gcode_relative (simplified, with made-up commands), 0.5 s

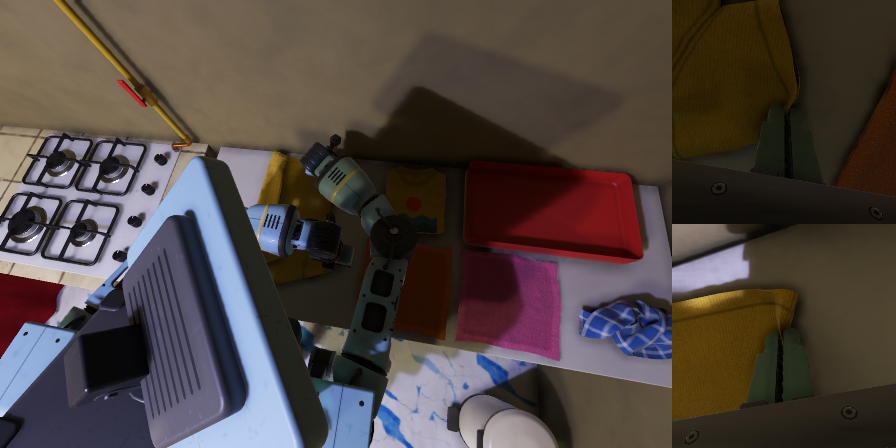R 674 -96 20, 30 -2 -95, -7 -100 0, 2. L 393 -158 23, -1 -3 -100, -7 -100 3, 2. Base. Camera 198 -283 898, 33 16 -93, 16 -98 -11

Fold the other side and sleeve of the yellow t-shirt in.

T1 G91 G1 X1.0 Y13.6 Z21.8 A-0.6 B0.1 C0.0 S3.1
T2 G91 G1 X2.3 Y28.1 Z38.1 A-9.5 B0.8 C0.0 S3.2
